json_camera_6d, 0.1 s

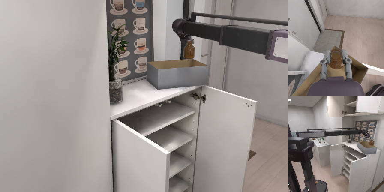R 272 -321 1610, 44 26 86, 85 19 -50, 27. Camera 483, 1 -94 -34
{"arm": {"position": [0.272, -0.321, 1.610], "rotation": [0.294, -0.945, 0.140, 0.847, 0.190, -0.496], "gripper": 0.027}}

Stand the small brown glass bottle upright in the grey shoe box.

{"arm": {"position": [0.272, -0.320, 1.611], "rotation": [0.294, -0.945, 0.142, 0.848, 0.190, -0.494], "gripper": 0.000}}
